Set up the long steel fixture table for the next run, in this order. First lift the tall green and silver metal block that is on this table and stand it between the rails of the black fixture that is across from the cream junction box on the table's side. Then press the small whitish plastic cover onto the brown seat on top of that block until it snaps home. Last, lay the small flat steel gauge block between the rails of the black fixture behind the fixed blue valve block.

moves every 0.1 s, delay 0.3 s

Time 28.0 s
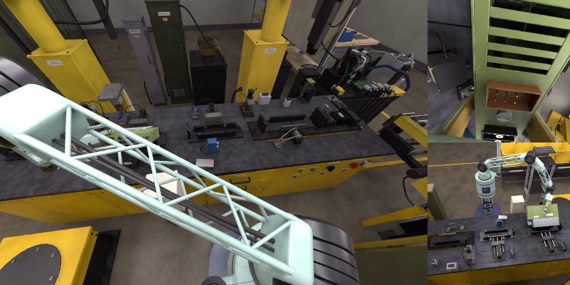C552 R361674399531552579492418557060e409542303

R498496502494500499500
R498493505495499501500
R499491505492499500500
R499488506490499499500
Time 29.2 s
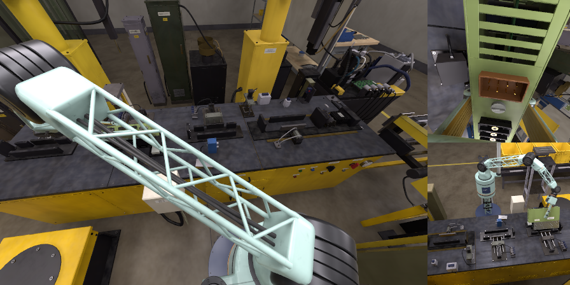C552 R358675408532577555490445583060e416541318

R497492509486499498500
R497494508487499498500
R497496509488499498500
R498499509488500498500
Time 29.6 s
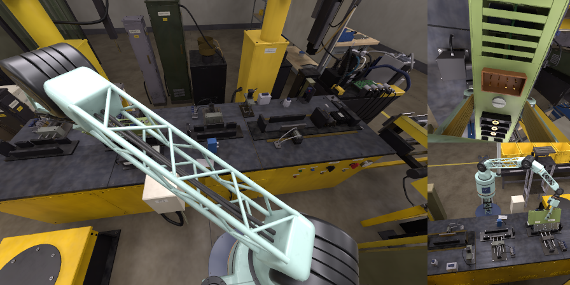C552 R358674414533585541489460591060e419545327

R498502509489500499500
R499504508490499499500
R500506507492499499500
R499507508492499499500
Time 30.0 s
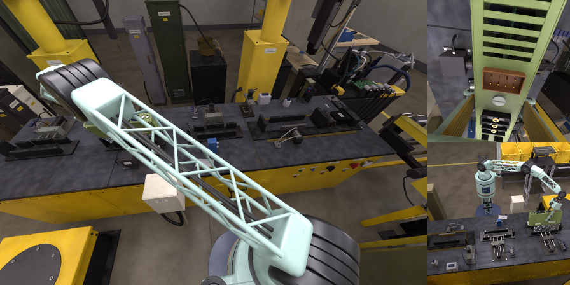C552 R357673420535589528488475596060e420557335

R499507508493499499500
R500503507495499500500
R500503504498499500500
hold
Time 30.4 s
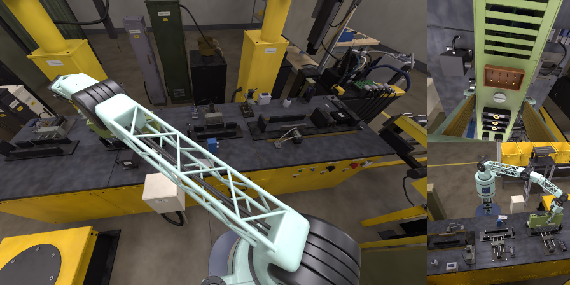C552 R356676424535592517488486598060e420575342

hold
hold
R500498500
R502503501500499500540
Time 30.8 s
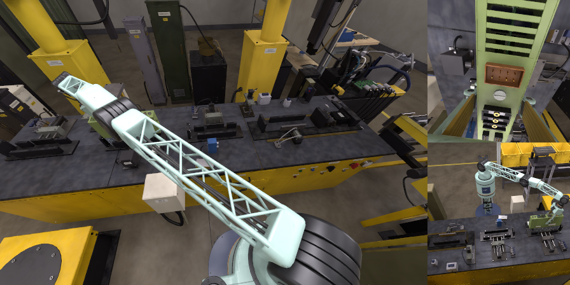C552 R356677427535593512488492599060e421590346

R502502501501499500540
R502502500501500499540
R500502499500500500540
R499502499500499500540
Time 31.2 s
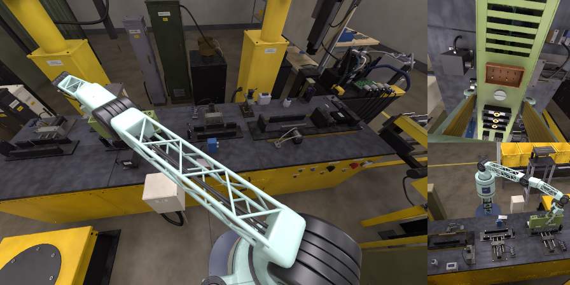C552 R356676427535593512488492599060e421589346

R500500499501499500534
R498501500
R500501500500500500500
R500498501
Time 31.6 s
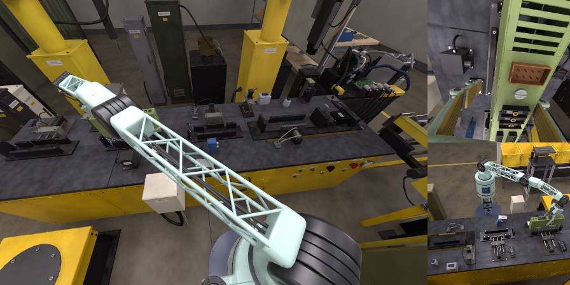C552 R356677427535593512488492599108e421588346

R501489501501500500500
R503478502502500500500
R504461503503500501500
R505451504504500501500
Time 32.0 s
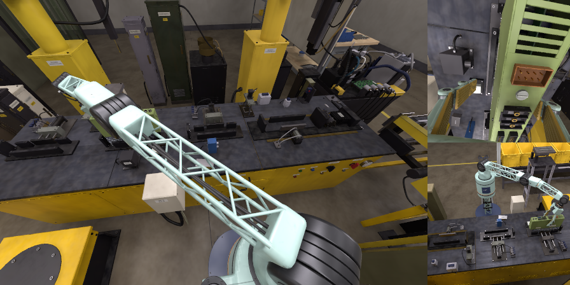C552 R356677427535593513487491599128e421586346

R507444504504500501500
R508445503504500501494
R512456499506499500500
R515469494507498498500
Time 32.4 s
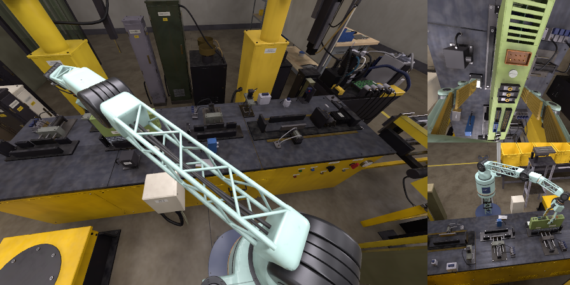C552 R358663428535592517487487598128e422569344

R517476489508498497486
R519486487509497497500
R522494484510495497500
R522500482510494497490
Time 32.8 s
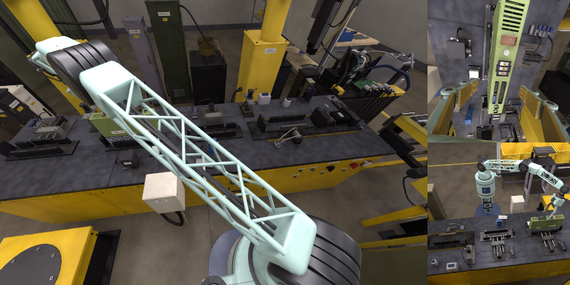C552 R362644428534591525486479597122e427544339

R522502481509493499500
R523502481509492501500
R525502480508491503491
R525505479506491506500
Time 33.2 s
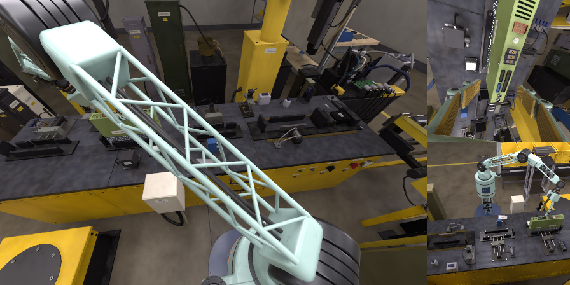C552 R371641422535585540478466591102e432522328

R528508479504490509500
R529513480501490511494
R528520481497491514500
R525526485493493516497
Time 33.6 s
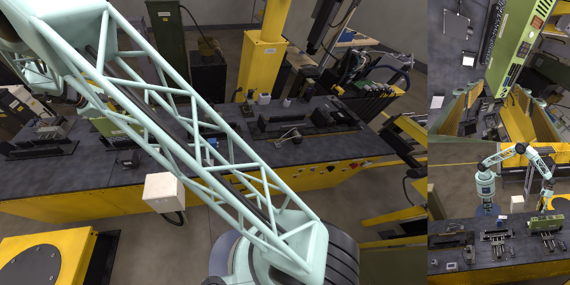C552 R381642414525579556469452582092e440503318

R521530490490495516500
R517531494487497516500
R513533499485498516500
R510533501484499515500
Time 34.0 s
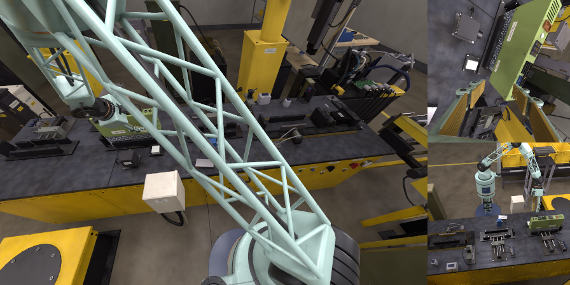C552 R392650406501581558468445577083e452489315

R508533502483499514500
R507533504483500514500
R508533505483500514500
R506535505483500514500
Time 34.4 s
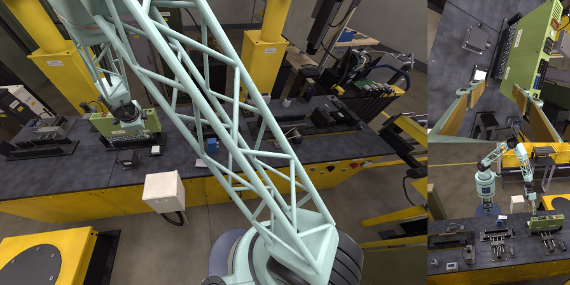C552 R398663404481588543476453585083e461489326

R505535506483500514500
R506535506483500513500
R506535507483500512500
R505537507483500511496
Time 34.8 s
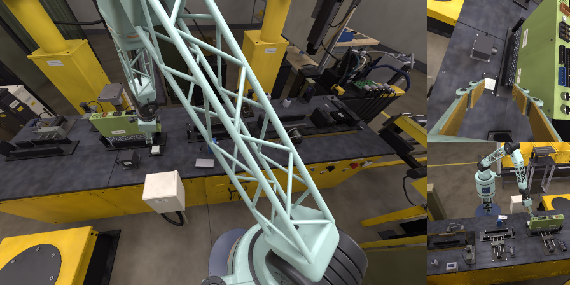C552 R401677404465591523484470594083e468497343

R502541506486499509500
R498541506490499507493
R495533505
R496522504499500503500
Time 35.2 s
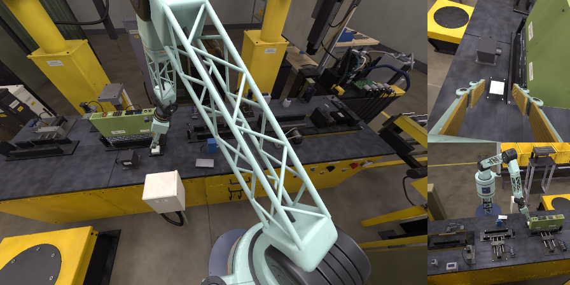C552 R403692405452588501488492599083e473512362

R497510503
hold
hold
hold
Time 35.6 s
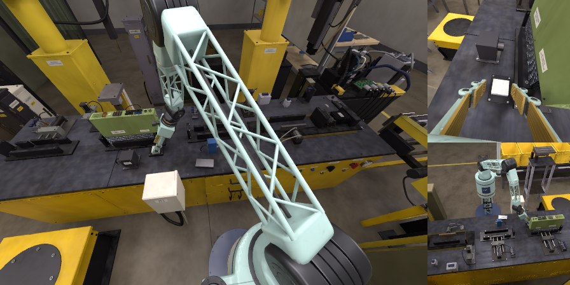C552 R403706406447584492486501599076e473527372

hold
hold
R499500501
hold
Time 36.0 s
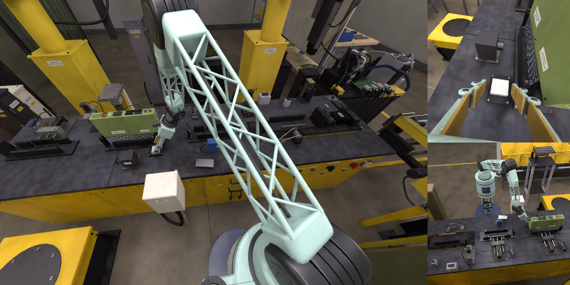C552 R402707406446584492487501599076e473528372

R499500501
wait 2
R497508501
R493516502501500499496
R491519501
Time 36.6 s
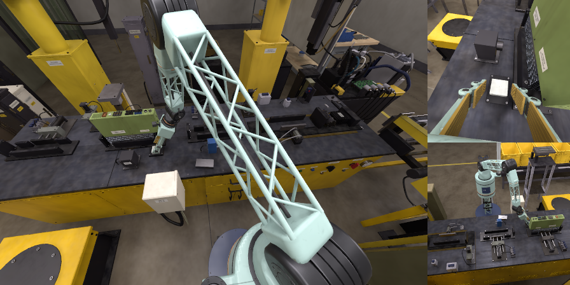C552 R402707406446584493487500599076e473528372

R491516499500501500500
R495508500
hold
hold
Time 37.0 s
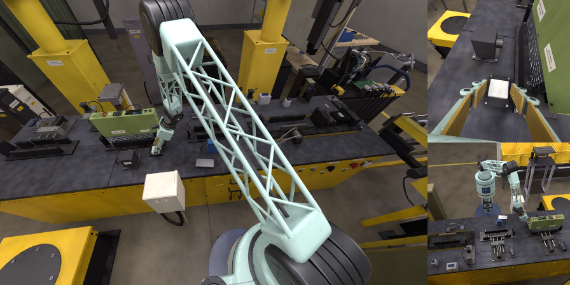C552 R399712407447584493487500599072e470532373

R500500500501500500460
R500501500500500500460
R500500500500500500460
hold
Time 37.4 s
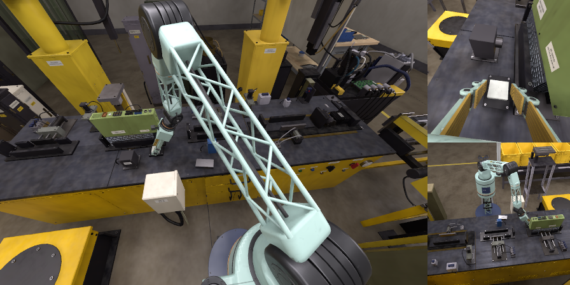C552 R398714407446584493487500599072e469534373

R500500500500500500460
R500500500500500500490
R500500500500500500490
R500500500500500500490
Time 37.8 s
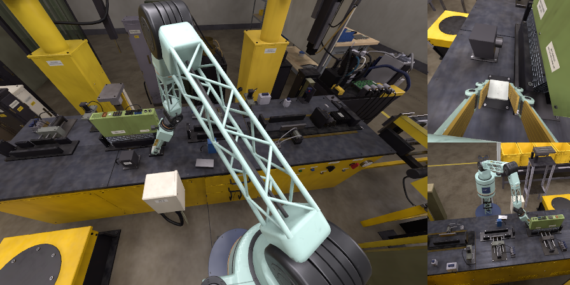C552 R398714407446584493487500599055e469534373

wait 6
R500500499
hold
hold
hold
R500489500
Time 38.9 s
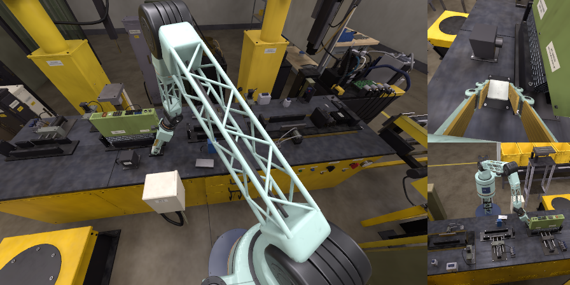C552 R398714407446584493487500599055e469534373

R500476499500501500500
R497460498501505499500
R491452497502510497500
R485451496503514496500
R481453497504517495500
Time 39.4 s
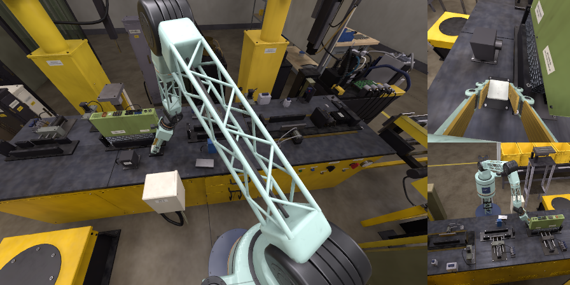C552 R398709406446584494488500599055e470530372

R479458498504519495500
R480459498504520495500
R481461498504520496500
R481462499503520497500
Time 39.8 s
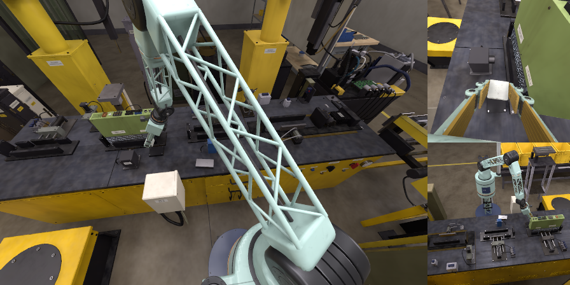C552 R393690405449586507507496600055e468512357

R482463499503520498500
R483464498502520498500
R483465499503519499500
R483467500503519500500
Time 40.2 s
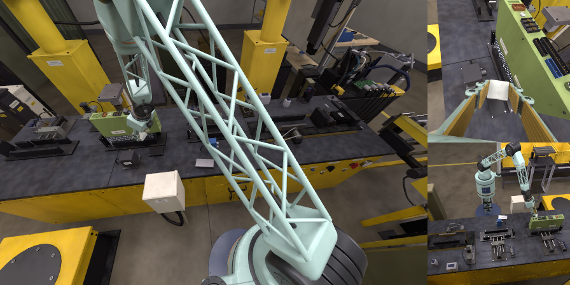C552 R385673405458587524535491593055e463498341

R482466502503519502500
R480465503503520503500
R480468504501520502500
R476471510501520503500
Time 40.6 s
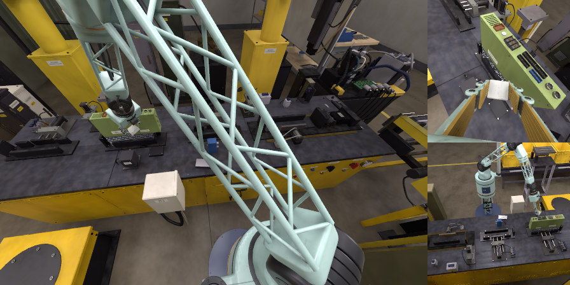C552 R379659404467587536559489580055e460491327

R475479515501520504500
R473484522501519505500
R472492529501519505500
R474499532500519506500
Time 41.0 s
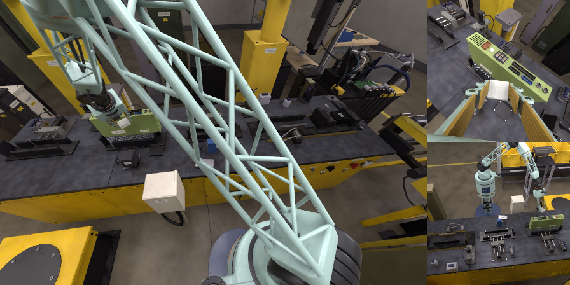C552 R371646406475585546580491560055e456488319

R474504534501518505500
R476506535502517503500
R480505529503514502500
R486505521503510501500
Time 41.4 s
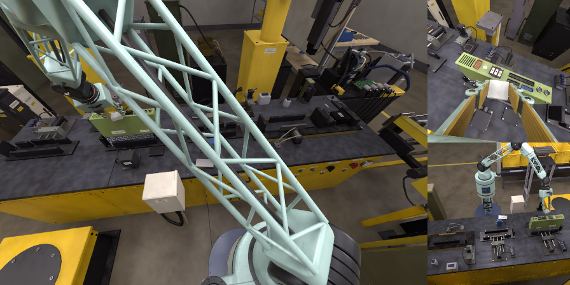C552 R359642416484585550594497535055e449496321

R493501512504505501500
hold
hold
hold
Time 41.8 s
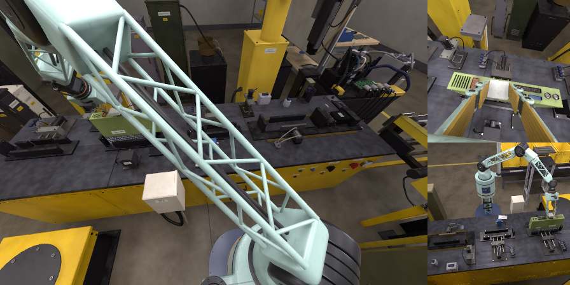C552 R351644427493585552599499514055e440510326

R500504502
R501507504499500501500
R501508503
R500507501
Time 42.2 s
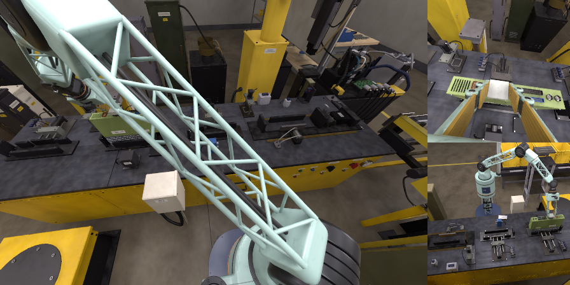C552 R351644429493584554599500513055e439511326

R499507500
R500508501
R500507501
R500508501
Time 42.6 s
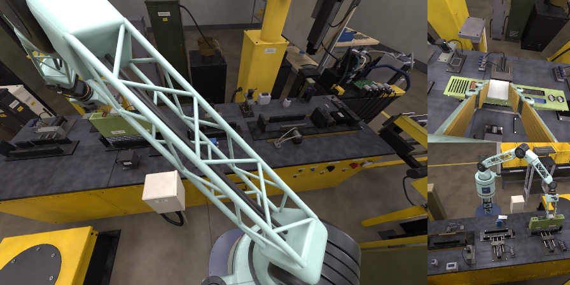C552 R351647430492584554599501513055e439512328

R500511502500500500500
R500513502
R499513502
hold
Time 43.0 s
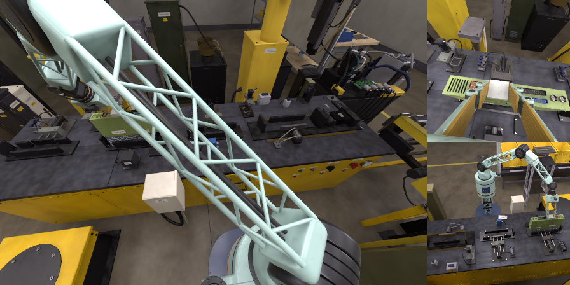C552 R351649430493584554599500513055e438513328

hold
R500508501
R500504500
R500501500
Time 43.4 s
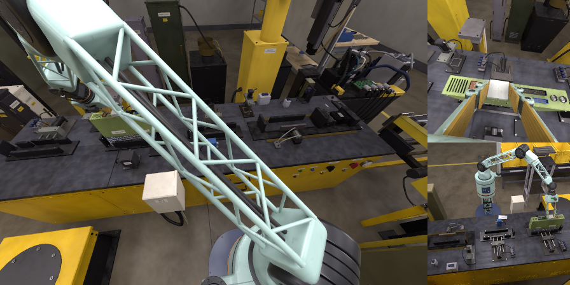C552 R350649430492583555599501513055e437514328

R499499500
hold
hold
R500499501500500500519
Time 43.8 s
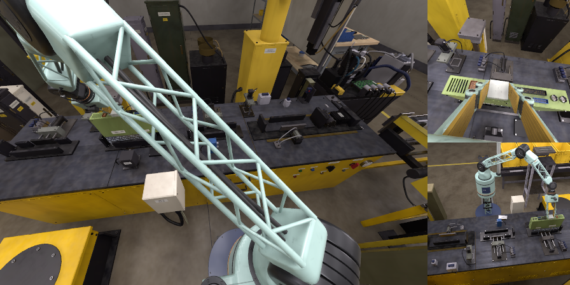C552 R351649430492583555599501513055e438513327

hold
R499499500499500500500
hold
R500500500
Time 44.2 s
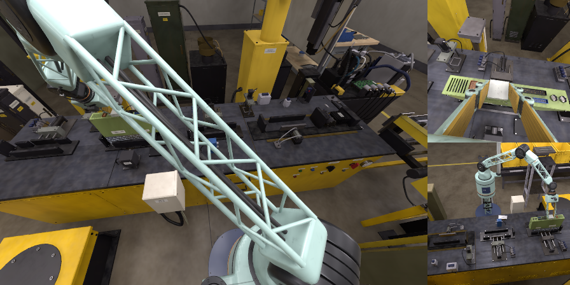C552 R351649430493584554599500513055e438513328

hold
R501495497500500500504
R501486491
R506477481500498499509
